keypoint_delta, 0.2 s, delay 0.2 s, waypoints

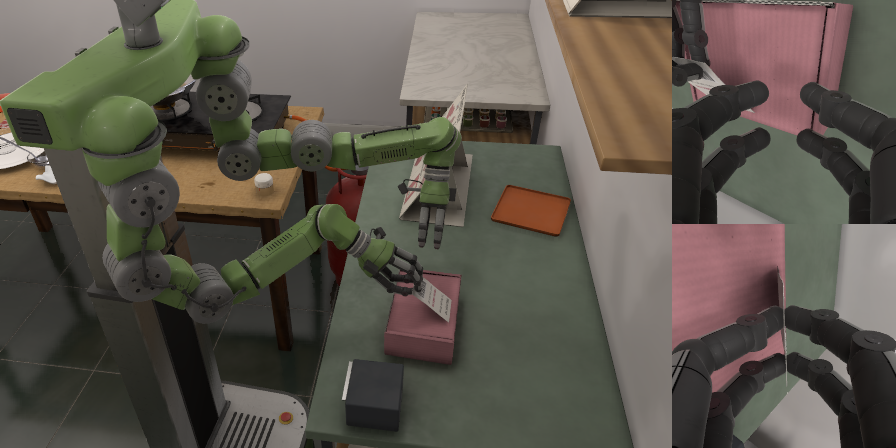R 145 952 1014, 78 59 -19, 58 -81 -13, 0, tips 18 -5 145, 18 6 146, -18 7 146, -18 -4 145. L 193 927 1136, -11 88 -46, 20 47 86, 20, tips 18 18 147, 18 -18 146, -18 -17 146, -18 18 146. Base. Camera 1098, -2 61 80, 100 4 0

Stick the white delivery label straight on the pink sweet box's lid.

R492520502486515504489517503t500507497i500485493m500484492r500511495 L505522447502503503500499495i500500500m500500500r500500500 B500500500
